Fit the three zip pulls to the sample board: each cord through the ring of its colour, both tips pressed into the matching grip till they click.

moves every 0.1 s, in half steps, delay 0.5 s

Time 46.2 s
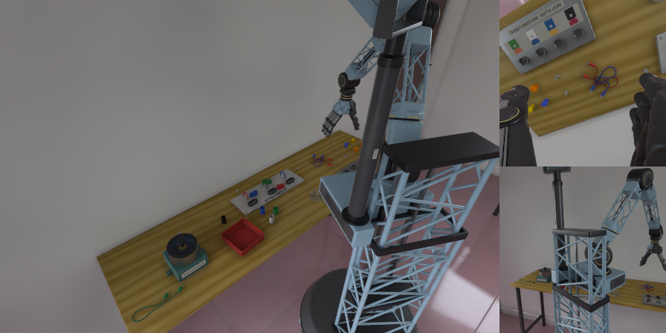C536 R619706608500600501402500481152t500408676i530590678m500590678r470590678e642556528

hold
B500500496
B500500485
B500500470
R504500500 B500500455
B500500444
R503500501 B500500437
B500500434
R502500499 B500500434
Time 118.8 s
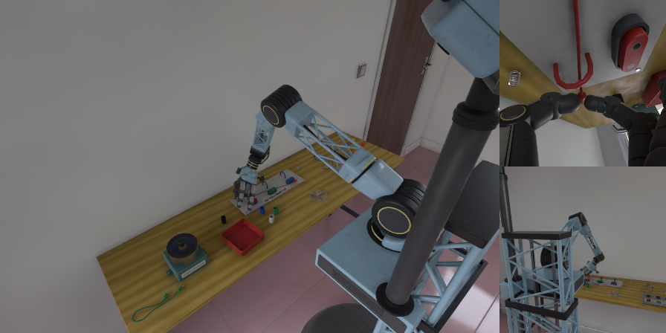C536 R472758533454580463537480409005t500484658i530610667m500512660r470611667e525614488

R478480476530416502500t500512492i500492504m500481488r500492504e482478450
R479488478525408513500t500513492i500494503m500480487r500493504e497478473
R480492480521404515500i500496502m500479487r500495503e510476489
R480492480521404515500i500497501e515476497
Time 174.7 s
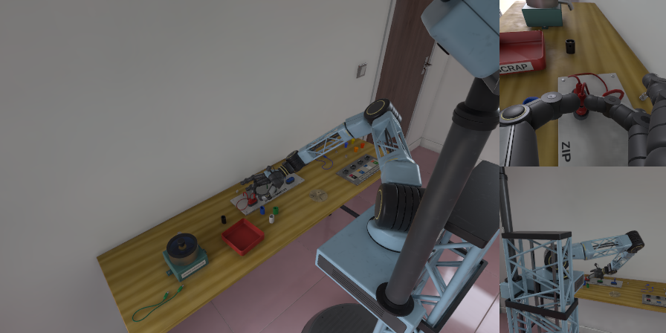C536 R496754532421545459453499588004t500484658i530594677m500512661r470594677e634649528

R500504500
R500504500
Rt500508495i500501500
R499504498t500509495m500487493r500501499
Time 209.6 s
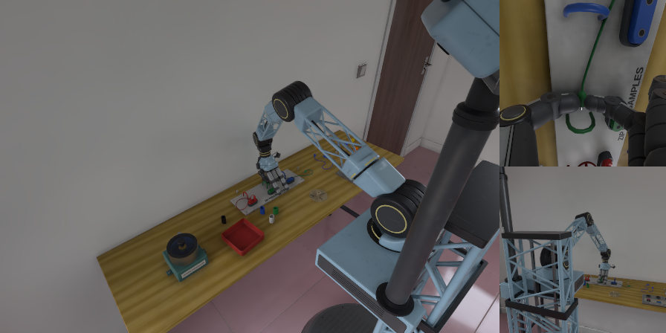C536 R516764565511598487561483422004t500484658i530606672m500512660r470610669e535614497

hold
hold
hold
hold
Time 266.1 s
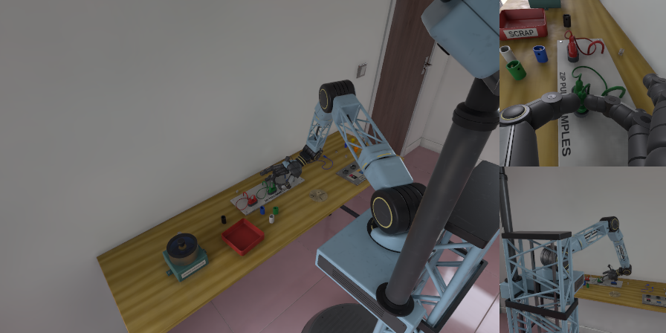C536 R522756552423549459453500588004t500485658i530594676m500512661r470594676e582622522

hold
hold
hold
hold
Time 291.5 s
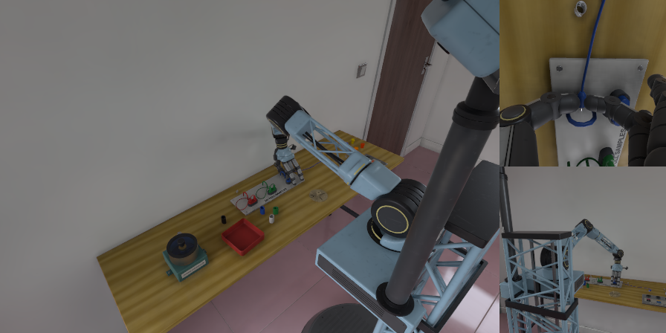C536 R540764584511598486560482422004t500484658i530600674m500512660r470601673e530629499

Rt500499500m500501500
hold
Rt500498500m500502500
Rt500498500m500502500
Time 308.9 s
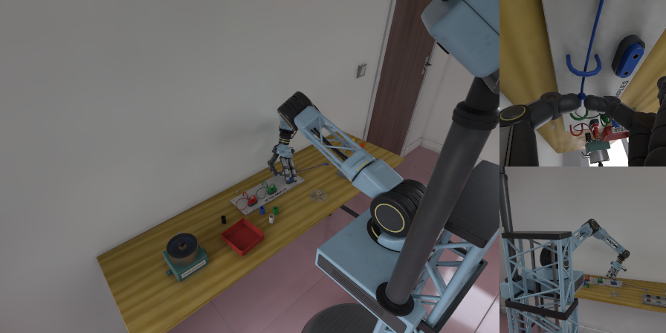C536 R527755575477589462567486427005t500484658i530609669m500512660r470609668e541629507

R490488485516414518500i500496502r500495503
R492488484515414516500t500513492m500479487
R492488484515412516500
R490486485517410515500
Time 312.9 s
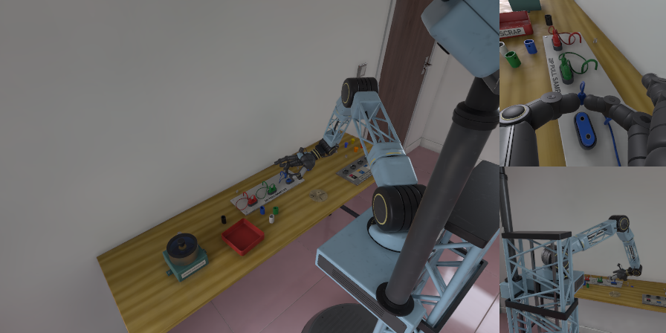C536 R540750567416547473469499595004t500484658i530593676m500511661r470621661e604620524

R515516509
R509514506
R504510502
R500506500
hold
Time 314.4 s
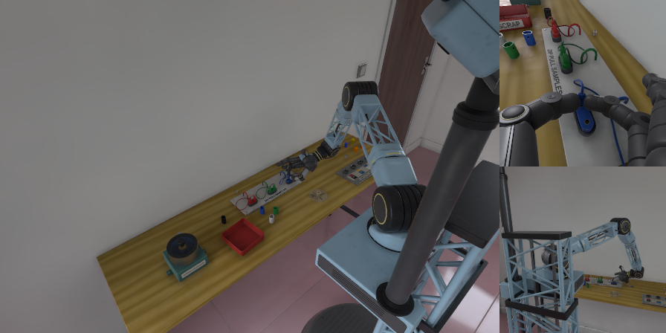C536 R543755569416547472469500595004t500484658i530594677m500511661r470621661e606624525

hold
R502502499
hold
R502504499
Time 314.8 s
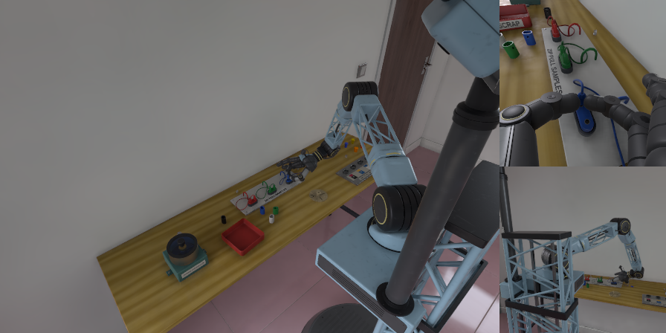C536 R543755569416547472469500595004t500484658i530594677m500511661r470620661e606625526

hold
hold
hold
hold
hold
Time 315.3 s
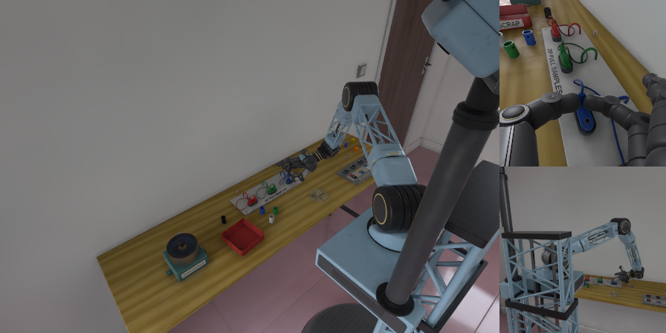C536 R544755569416547472469500595004t500484658i530594677m500511661r470621661e606625526

R500498500
hold
hold
R500502500
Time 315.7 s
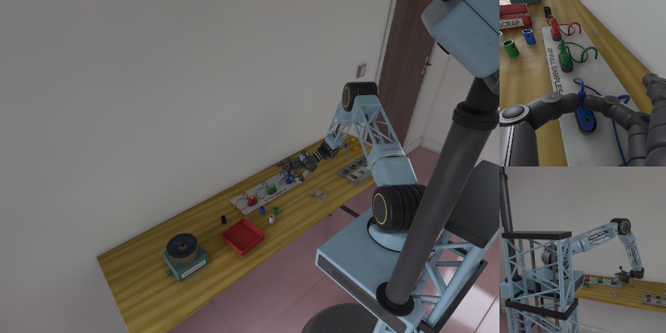C536 R544755569416548472469500595004t500484658i530594677m500511661r470620661e606625526

hold
hold
R500502500
hold
hold
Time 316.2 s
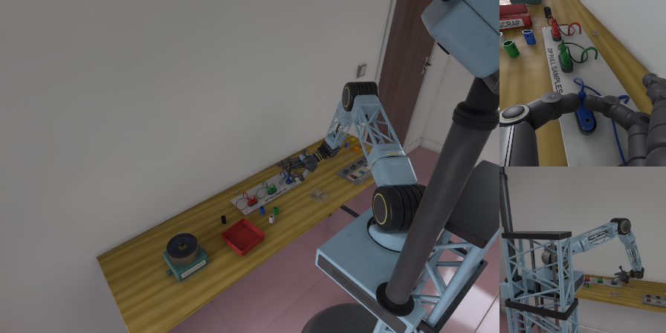C536 R544755569416548472469500595004t500484658i530594677m500511661r470620661e606625526

Rt500502499i500531480m500497498r500504496
Rt500505498i500527483m500492496r500502498
Rt500508496i500515491m500487493r500498501
R500500500t500509495i500494504m500486491r500495504
Rt500507496i500492506m500489493r500493505
R500498500501500502500i500492505r500495504
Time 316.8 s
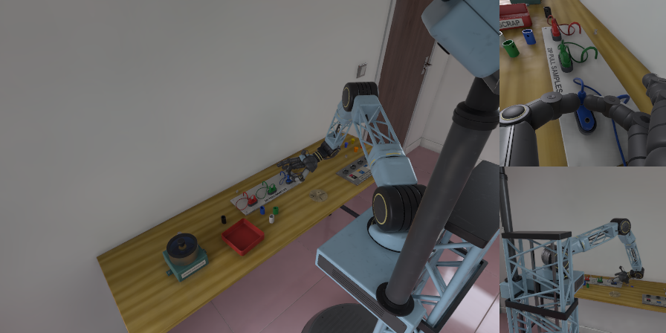C536 R544755569416547472469500595004t500484658i530594677m500511661r470620661e606625526

Ri500492505r500497502
R502498499503500501500i500492505
Ri500492505
Ri500492504r500501499
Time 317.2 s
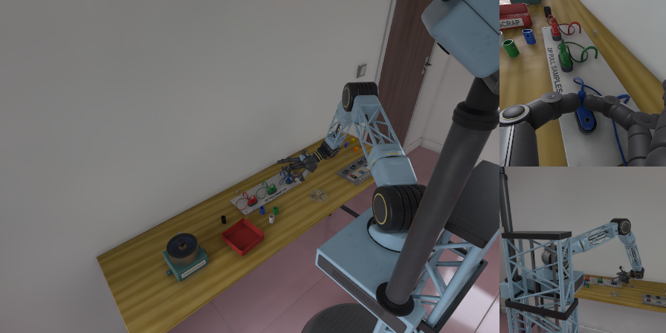C536 R544756569416548472469500595004t500484659i530613666m500511661r470614666e606625526

hold
hold
R500500500500500504500i500496502m500489494
R500502500500500507500
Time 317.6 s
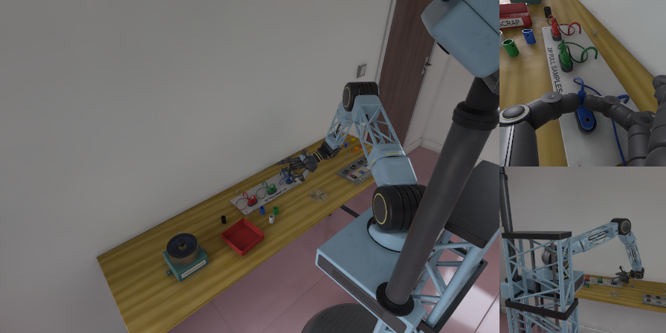C536 R544755569416547473469499595004t500484659i530604672m500511661r470606671e606625526

R501502502497500507500
R501500502497500507500
hold
R502502499
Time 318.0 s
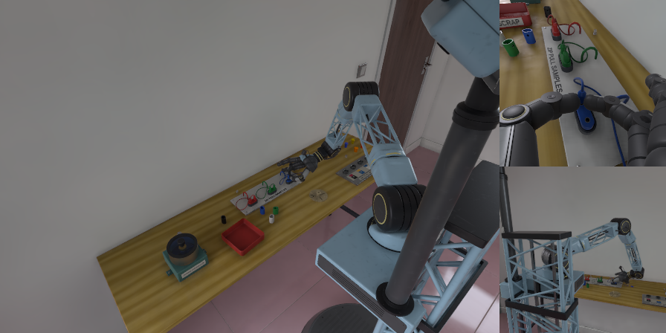C536 R544755569416547473469498595004t500484659i530597675m500511661r470603673e606625526

hold
hold
hold
hold
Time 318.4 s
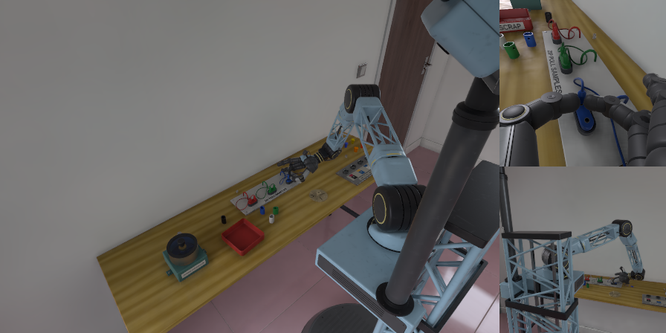C536 R544755569414543472469498595004t500484659i530594677m500511661r470603674e609628527

hold
hold
R500502500
hold
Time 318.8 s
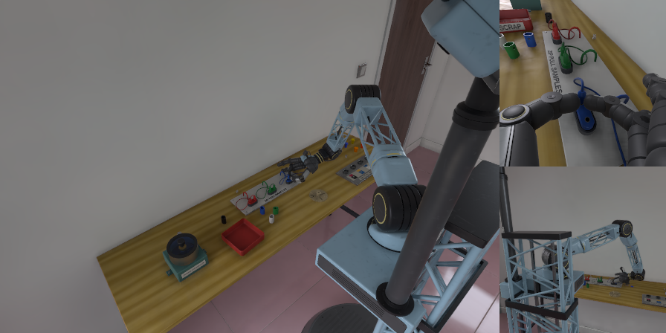C536 R544756569414542472469498595004t500484659i530594677m500511661r470603674e609628527

R500502500
Rt500509495m500487493
Rt500510494m500485491
Rt500511493m500483489
Rt500512492m500481488
Rt500514491m500478486
hold
R500500500
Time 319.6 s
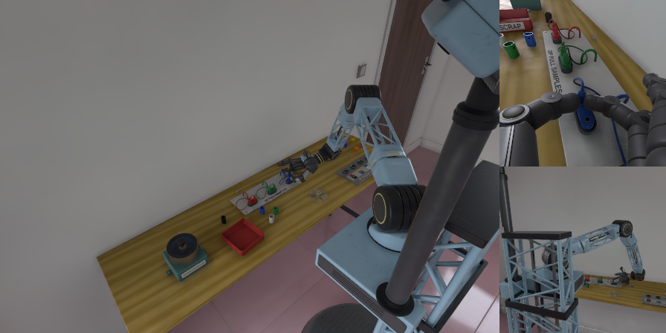C536 R544756569414542472469498595004t500484659i530594677m500511661r470603674e609629527

hold
Rt500513492m500480488
R500502500t500510494i500498500m500486491r500504497
Rt500507496m500489494
Rt500508495i500499500m500488493r500505497
R500504500t500509494i500502500m500486491
Rt500511493m500484490
R500506500t500512493i500501500m500482489
Rt500513492m500480487
Rt500514491m500478486
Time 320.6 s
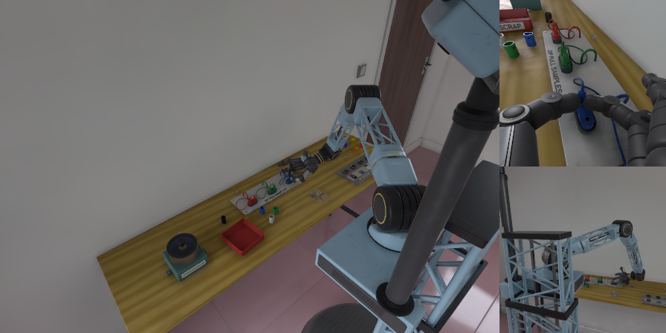C536 R544756569414542473469498595004t500484659i530592677m500511661r470602674e609629527

hold
hold
hold
hold
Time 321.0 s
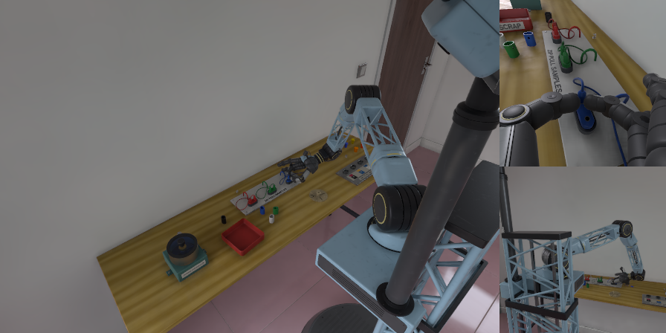C536 R544756569414542472469498595004t500484659i530595677m500511661r470607671e609629527

R500506500
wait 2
Rt500511493m500483490r500502499
Rt500504498m500494497r500501500
Rt500499500m500500501
Rm500501500
Rt500498500r500501499
R500502500499500498500t500498500m500502499r500503498
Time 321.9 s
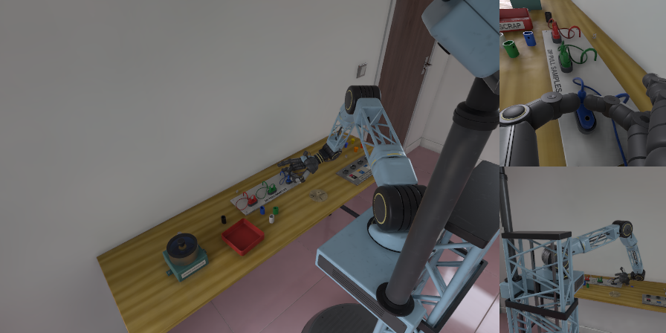C536 R544756569414542472469498595004t500484659i530594677m500511661r470607671e609629527

Rt500496500m500504500r500504498
Rt500496500i500510495m500506500r500505497
Rt500498499i500517491m500505499r500510492
Ri500523486m500502499r500511491
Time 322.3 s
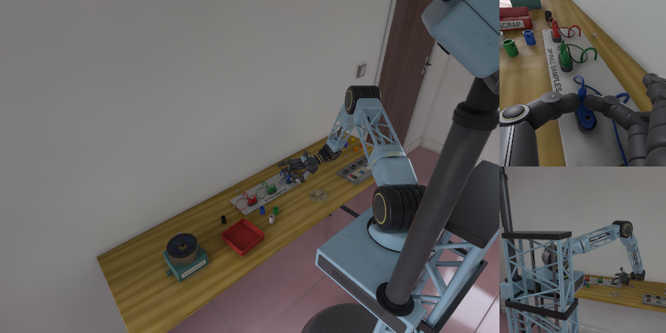C536 R544757569414542473469497595004t500484658i530594677m500512662r470608670e609629527

Ri500519487r500512490
R499498503i500513490r500523480
R499496503501500497500i500508493r500524479
R498488501508500483500i500505496r500516486
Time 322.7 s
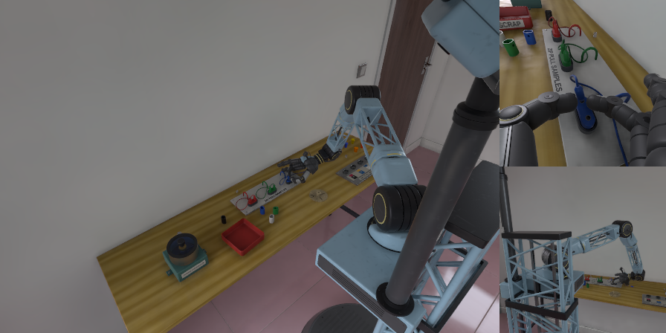C536 R544757569414543473468497595012t500480659i530599675m500516661r470609670e609629527

R494480499516498466500i500503497r500501499
R491480497525496450500r500495505e407386453
R492486495530496440500r500495505e397382440
R492488495531494434500i500504496e413390435
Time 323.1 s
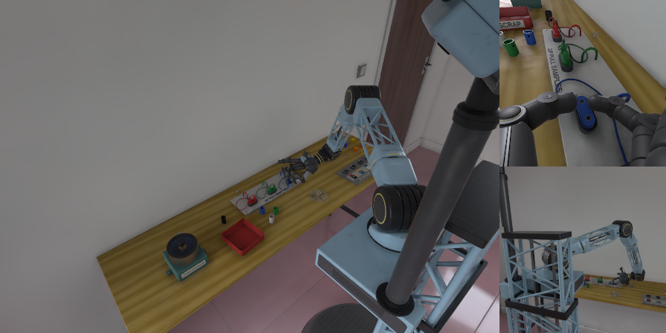C536 R544757569414543472468498595014t500480657i530620661m500517660r470620661e609629527

R495488496530492433500i500505496e420406435
R494490499526492440500e413432440
R493492500524494449500i500505496e405454445
R493494497522494453500i500501498e399468447
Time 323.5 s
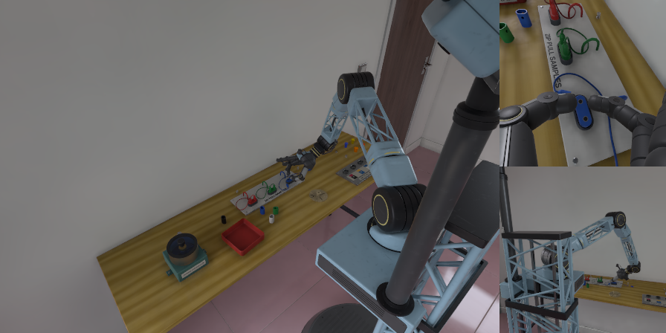C536 R544754569429568479466493594014t500480657i530621660m500517660r470626656e598614521

R494492499519494456500e394480447
R493496497516494459500i500501499e393494448
R494496499510496472500i500505496
R497498499506498487500i500505496
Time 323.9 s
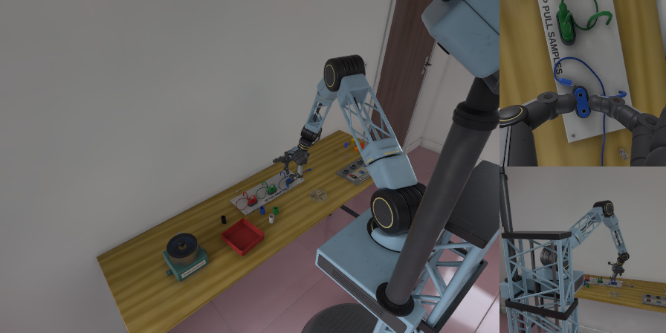C536 R543753568465594493459491591014t500480657i530624658m500517660r470624657e582595509

hold
hold
hold
hold
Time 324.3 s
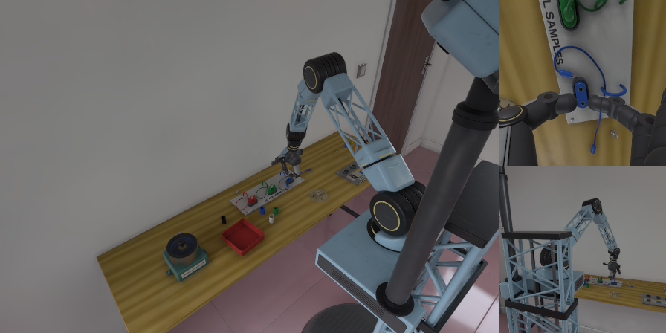C536 R542752568494600505453493588014t500480657i530621660m500517660r470624657e562590498

R500492500500504500500t500499500m500501499
R500484500497512499500
R500484496494534499500m500501500
R497490492490556499500
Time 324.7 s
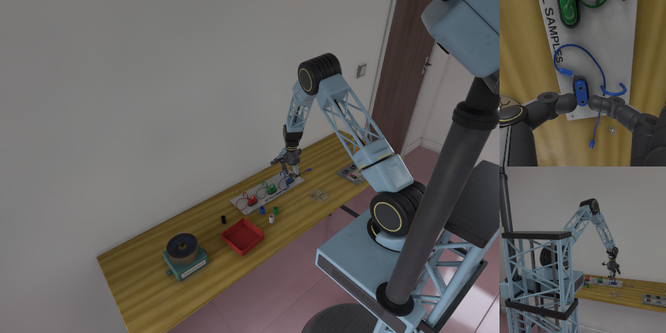C536 R543752568497600506453493588014t500480657i530624658m500517660r470624657e557590496

R496498491488574496500
R498502489487588494500
R497506488487592492500
R497508488488592489500
